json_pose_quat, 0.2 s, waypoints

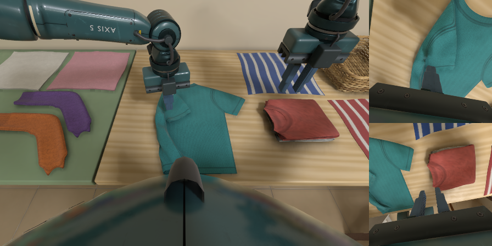R 421 -248 160, 0 0 -100, 0 -100 0, 23. L 460 46 57, -1 1 -100, 23 -97 -1, 0. Base. Head 0 52. Camera 105 0 424, 62 0 -79, 0 -100 0
{"right": {"position": [0.421, -0.248, 0.160], "rotation": [0.001, 1.000, 0.001, -0.002], "gripper": 0.023}, "left": {"position": [0.460, 0.046, 0.057], "rotation": [0.006, -0.993, -0.115, 0.006], "gripper": 0.000}, "base": [0.000, 0.000, 0.000], "head": [-0.001, 0.906]}

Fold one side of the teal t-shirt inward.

{"right": {"position": [0.421, -0.248, 0.159]}, "left": {"position": [0.479, 0.052, 0.040], "rotation": [0.005, -0.991, -0.133, 0.002]}, "head": [0.001, 0.906]}
